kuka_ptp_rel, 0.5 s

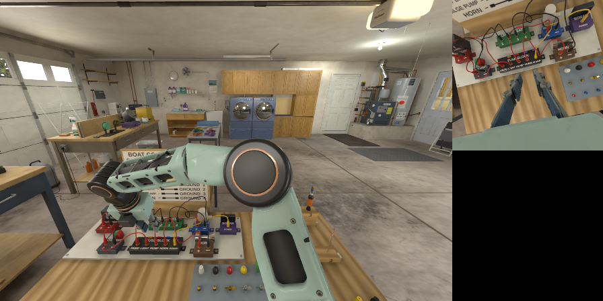R joints -16 34 54 88 -53 67 82, 457 411 229, 40 0 -92, 1 -100 0, 30. Torso joints 324. Base. Camera 13 136 681, 94 1 -34, 1 -100 0

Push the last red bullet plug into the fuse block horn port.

PTP_REL {A1 0.02, A2 -0.30, A3 0.11, A4 -0.08, A5 0.28, A6 0.24, A7 -0.15}
